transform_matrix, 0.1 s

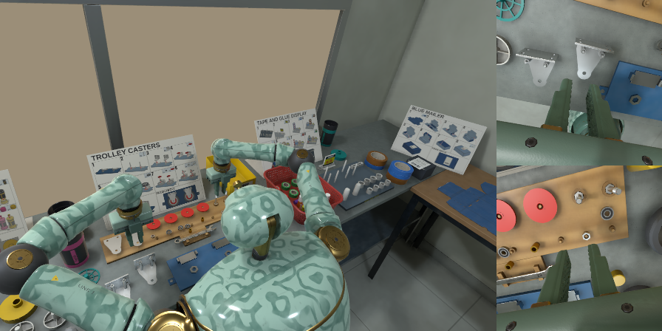R 605 -169 128, 0 0 -100, -1 -100 0, 22. L 477 206 174, -1 0 -100, -1 -100 0, 18. Base. Camera -184 315 926, 64 -50 -58, -55 -83 10
right matrix: 1.000 -0.009 0.002 0.605 -0.009 -1.000 -0.003 -0.169 0.002 0.003 -1.000 0.128; gripper: 0.022
left matrix: 1.000 -0.009 -0.012 0.477 -0.009 -1.000 0.000 0.206 -0.012 0.000 -1.000 0.174; gripper: 0.018
base: 0.000 0.000 0.000

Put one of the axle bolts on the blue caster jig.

right matrix: 1.000 -0.010 0.013 0.637 -0.010 -1.000 -0.003 -0.176 0.013 0.003 -1.000 0.109
left matrix: 1.000 -0.008 -0.012 0.476 -0.008 -1.000 0.001 0.206 -0.012 -0.001 -1.000 0.174
